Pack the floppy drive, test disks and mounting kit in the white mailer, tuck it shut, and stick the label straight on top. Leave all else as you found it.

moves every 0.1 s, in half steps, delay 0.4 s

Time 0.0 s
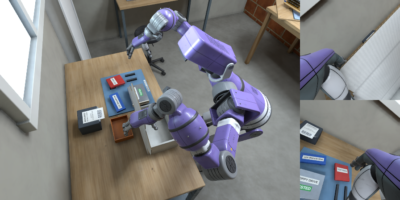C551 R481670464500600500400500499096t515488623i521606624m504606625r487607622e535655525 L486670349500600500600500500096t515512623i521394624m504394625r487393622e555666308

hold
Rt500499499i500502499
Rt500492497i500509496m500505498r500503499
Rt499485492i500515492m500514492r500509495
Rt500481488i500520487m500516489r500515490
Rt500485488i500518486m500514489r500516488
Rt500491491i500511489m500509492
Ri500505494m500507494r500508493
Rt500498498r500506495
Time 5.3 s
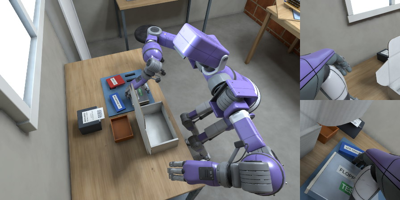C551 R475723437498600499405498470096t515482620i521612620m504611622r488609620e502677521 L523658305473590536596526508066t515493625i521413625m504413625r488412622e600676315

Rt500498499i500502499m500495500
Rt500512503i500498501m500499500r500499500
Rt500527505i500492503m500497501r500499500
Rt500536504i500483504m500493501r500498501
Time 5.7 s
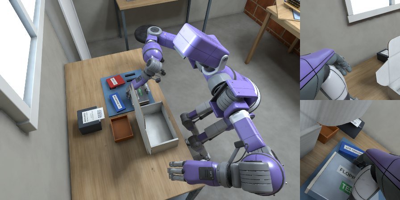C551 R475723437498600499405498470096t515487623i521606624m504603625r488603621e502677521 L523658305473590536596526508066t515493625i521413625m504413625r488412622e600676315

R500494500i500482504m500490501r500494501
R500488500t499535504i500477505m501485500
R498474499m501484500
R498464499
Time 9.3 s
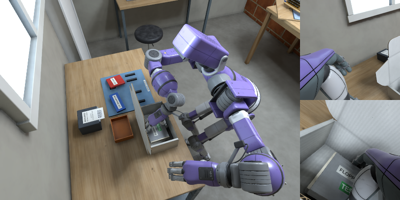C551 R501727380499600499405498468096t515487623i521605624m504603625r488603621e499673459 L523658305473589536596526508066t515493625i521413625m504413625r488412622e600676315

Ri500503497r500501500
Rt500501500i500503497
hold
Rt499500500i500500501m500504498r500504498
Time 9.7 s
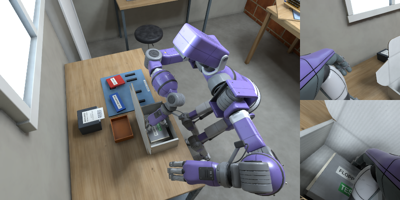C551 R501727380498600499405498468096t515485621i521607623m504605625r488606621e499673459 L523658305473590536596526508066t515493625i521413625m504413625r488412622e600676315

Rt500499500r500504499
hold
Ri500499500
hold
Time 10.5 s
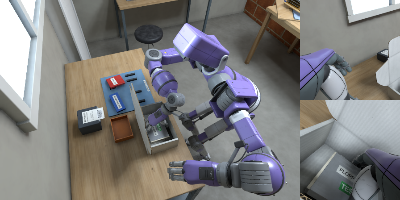C551 R501727380499600499405499468096t515484621i521609623m504610623r488611620e499673459 L523658305473590536596526508066t515493625i521413625m504413625r488412622e600676315

R501408525502502499500e519402527
R489438555e503434559
R478472587e485474590
R470494604
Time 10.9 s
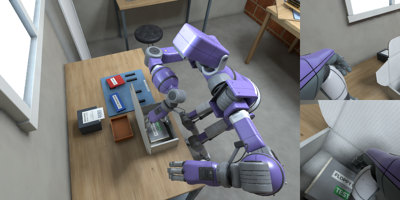C551 R502715380500600499405499469096t515484621i521609622m504610623r488611620e500663460 L523658305473590536596526508066t515493625i521413625m504413625r488412622e600676315

R470500604
R470500604
R471500602e498520608
R471500602e505528608
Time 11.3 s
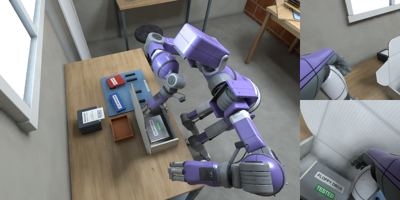C551 R499704395500600500405499470096t515485622i521609622m504610623r488611620e499654477 L523658305473589536596526508066t515493625i521413625m504413625r488412622e600676315

R469500603
R461502601
R454502597t500499499i500501500
R447504591501498498500
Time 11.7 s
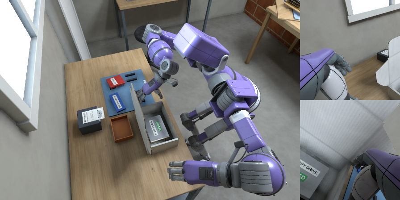C551 R493704417500600499405500470096t515485622i521609622m504610623r488611620e498659502 L523658305473589536596526508066t515493625i521413625m504413625r488412622e600676315

R440506586498496499500t500498499i500502499m500502499r500502499
R429508581496492499500t500498499
R421510574494490498500t500497498i500502498m500503498r500503498
R416512564492490498500m500502499e534524546
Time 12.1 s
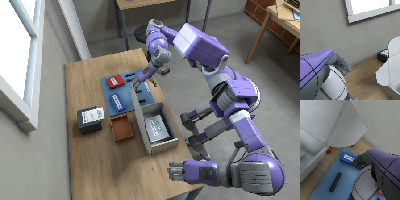C551 R484704439500600500405500469096t515485621i521610622m504610623r488611620e505665525 L523658305473589536596526508066t515493625i521413625m504413625r488412622e600676315

R411514559492490500500t500497499i500502499m500502499r500502498e524518530
R408514556494490500500t500498499i500502499m500502499r500502499
R408514554494488500500t500497498i500503498m500503498r500503498
R408514554494488500500
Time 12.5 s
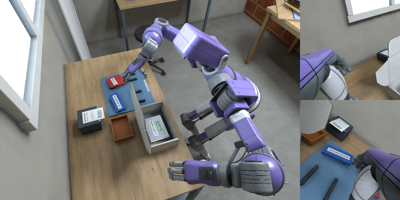C551 R468706456502600496407500464096t515482619i521612621m504613622r487613618e514672539 L523658305473590536596526508066t515493625i521413625m504413625r488412622e600676315

R414514549494490500500
R445510529496494501500
R483504509
hold
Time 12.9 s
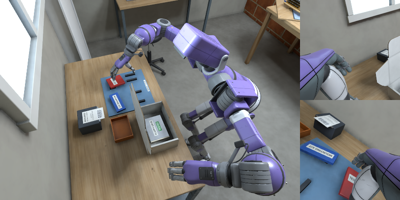C551 R448709468504599491410499456096t515479618i521614619m504616620r487616616e515676540 L523658305473590536596526508066t515493625i521413625m504413625r488412622e600676315

hold
hold
hold
R491536487503502503500t500503502i500498501m500499501r500496502
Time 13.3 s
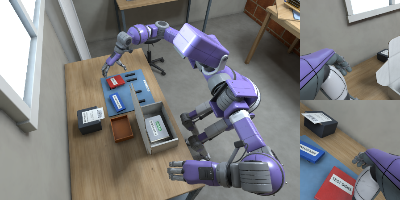C551 R439711473504599488412498452096t515478617i521615618m504616619r487617616e514677539 L523658305473590536596526508066t515493625i521413625m504413625r488412622e600676315

R484572476504502507500i500499501r500494504
R487576479t500500501m500498501r500498501
R497556491t500505503i500494504m500494503r500495503
R501532498t500508504i500495503r500495503e500504500
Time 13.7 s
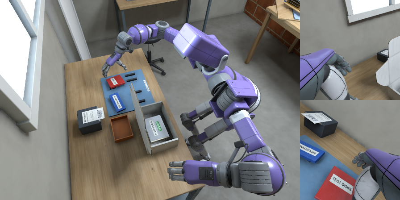C551 R438714472503599489412497453096t515478618i521615618m504616620r487616616e513678539 L523658305473590536596526508066t515493625i521413625m504413625r488412622e600676315

Rt500507503i500494503m500495503
R500500500t500504502i500495503m500496503r500497501
Rt500502500i500497501m500499500r500497500
Rt500510502i500494502m500497500r500495500
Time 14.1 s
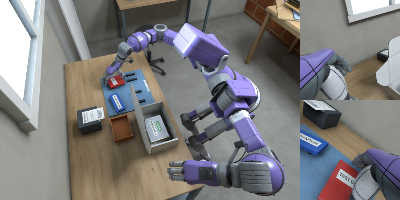C551 R437726470501599490412496453096t515484621i521610622m504611623r487610620e512682537 L523658305473590536596526508066t515493625i521413625m504413625r488412622e600676315

Rt500518504i500490503m500495501
Rt500519504i500489504m500494502
R500498500t500516503m500496501r500495501
R500484500t500519503i499484504m500493500
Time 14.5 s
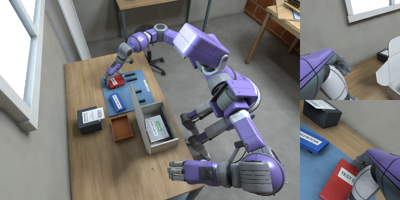C551 R437726470501599490412496453096t515490623i521605624m504607624r488604621e512682538 L523658305473590536596526508066t515493625i521413625m504413625r488412622e600676315

R500466500t501520503i499483504
R500452500m500494501
R500452500t500522504i500485504
R498468499
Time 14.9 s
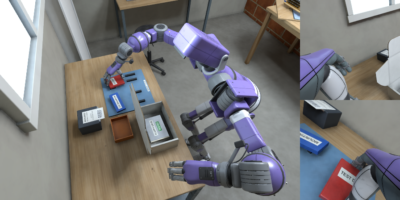C551 R437725470501599490412496453096t515492624i521605624m504604625r487603621e512682538 L523658305473590536596526508066t515493625i521413625m504413625r488412622e600676315

R501488498
hold
Rt500523504i499487503m501496500
R505498497500502500500
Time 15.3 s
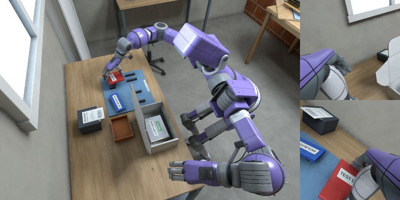C551 R436716470500599490412496453096t515490624i521604625m504602626r487602621e512679537 L523658305473590536596526508066t515493625i521413625m504413625r488412622e600676315

R536490479502504501500
R569480458504506499500
R585474448504508499500
R590472446502510499500
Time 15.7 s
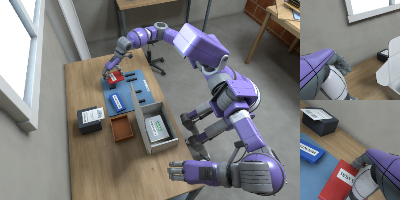C551 R437716469500599490411496454096t515491624i521604625m504603626r487602621e512678537 L523658305473590536596526508066t515493625i521413625m504413625r488412622e600676315

R587474447502510499500e494474492
R585476447505508497500
R585476442505508497500
R582478437505508497500
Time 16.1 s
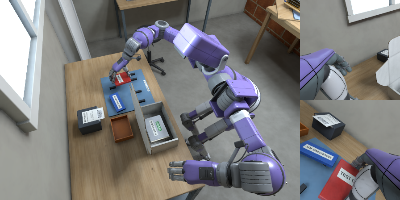C551 R454711459500600493409497459096t515491624i521604625m504603625r487603621e513675538 L523658305473590536596526508066t515493625i521413625m504413625r488412622e600676315

R575480431505508497500
R569482425502508499500t499522503i500486503m500495500e465460429
R562486419e467462417
R557490415501502498500e469466409
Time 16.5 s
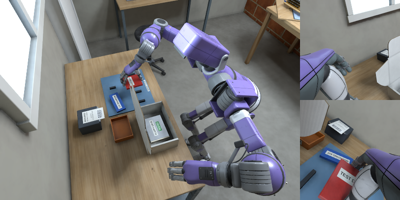C551 R472705447500600496406499465096t515491624i521604625m504603625r487603621e509669531 L523658305473590536596526508066t515493625i521413625m504413625r488412622e600676315

R550492411
R541494406
R537498400
R532500401
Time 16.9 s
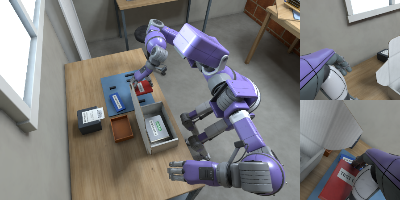C551 R486702429501600497405500469096t515491624i521603625m504603625r487603621e501661514 L523658305473590536596526508066t515493625i521413625m504413625r488412622e600676315

R530500401
R528502402
R528502402
R527508404
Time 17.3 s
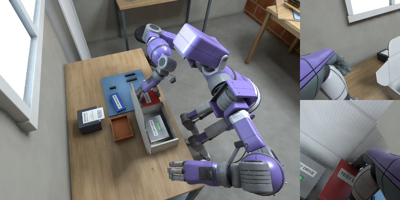C551 R495702408501600498405500469096t515491624i521603625m504603625r487603621e497657490 L523658305473590536596526508066t515493625i521413625m504413625r488412622e600676315

R520530422
R511556445
R502574473
R497576491i500487503r501495501
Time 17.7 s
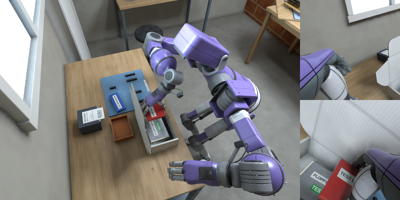C551 R501703387501600498405501469096t515491624i521603625m504603625r487603621e500656468 L523658305473590536596526508066t515493625i521413625m504413625r488412622e600676315

R496560499
R500540500t499516503i500491502m500497500r500497501
R499520502t500505501i500497501m500499500r500499500e496518499
Rt500499500i500501500m500501500r500501500
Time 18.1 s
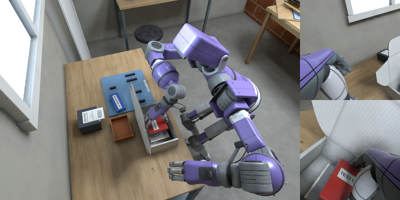C551 R502717379501600498405501469096t515491624i521603625m504603625r488602621e500664460 L523658305473590536596526508066t515493625i521413625m504413625r488412622e600676315

R499500502t500499500m500501500r500501500
R500500500t500499500i500501500m500502500r500502500
Rt500499500i500501500m500503500r500503500
Rt500496498i500505498m500506498r500505499
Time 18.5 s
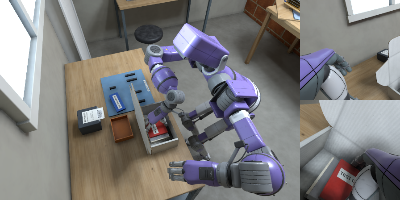C551 R501722379501600497405500469096t515489623i521605624m504604625r488603621e500667460 L523658305473590536596526508066t515493625i521413625m504413625r488412622e600676315

Ri500504498m500503499r500504499
Ri500502499
Rt500499500i500499500
hold
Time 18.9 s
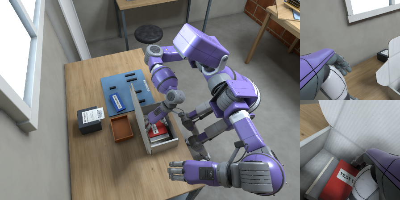C551 R501722379501600497405500469096t515487623i521607624m504607625r488607621e499667460 L523658305473590536596526508066t515493625i521413625m504413625r488412622e600676315

hold
hold
R504458501502500501500
R507416504504502501500
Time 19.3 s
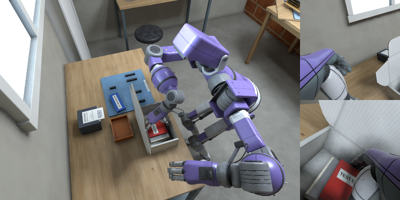C551 R501722379501600497405500469096t515484622i521608623m504609624r488609620e499667460 L523658305473590536596526508066t515493625i521413625m504413625r488412622e600676315

R505412525
R496432549502498501500
R483460576500496500500
R476486593499496498500
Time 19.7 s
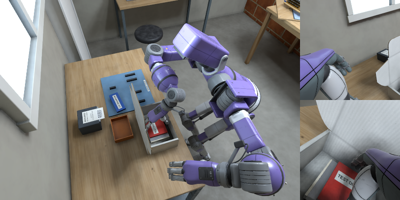C551 R502713380501600498405500470096t515485622i521608623m504609624r488609620e501662460 L523658305473590536596526508066t515493625i521413625m504413625r488412622e600676315

R472498598497496497500
R472500598497496497500
R472500600499496498500
R470500598499494498500
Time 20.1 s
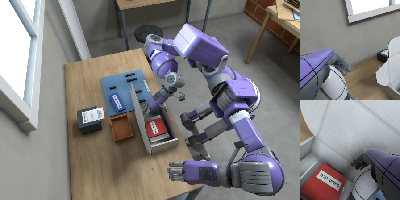C551 R499704395501600498405500468096t515485622i521608623m504609624r488609620e498658476 L523658305473589536596526508066t515493625i521413625m504413625r488412622e600676315

R465500594497494497500
R454502588497494497500
R437504577497494497500
R422504558497494497500
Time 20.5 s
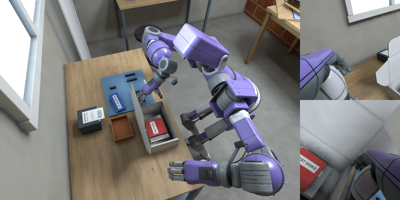C551 R493704416503600496407501464096t515485622i521608623m504609624r488609620e497662501 L523658305473589536596526508066t515493625i521413625m504413625r488412622e600676315

R408506533497494497500
R400508511496494499500e500516506
R400510492496496499500e490512484
R399512482496496499500e481514465
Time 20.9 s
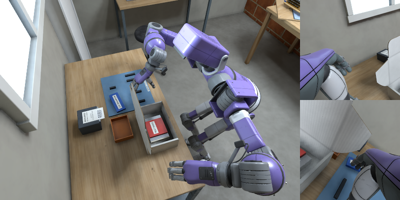C551 R480704433505600493409502460096t515485622i521608623m504609624r488609620e502669521 L523658305473589536596526508066t515493625i521413625m504413625r488412622e600676315

R401510476496496499500e479510454
R405510475496494501500t500505501i500498501m500497501r500497501
R430512483490488497500t500510502i500493502m500492501r500491501
R459514490487484494500t500512502i500489502m500488501r500488501
